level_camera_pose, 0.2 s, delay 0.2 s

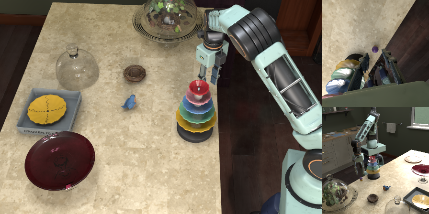R 167 1042 990, 0 100 0, 76 0 64, 48. Base. Camera 1143, 0 77 64, 100 0 0
R542760497500600500576500564048 B500500500

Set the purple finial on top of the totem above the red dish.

R542765497500600500576500564048
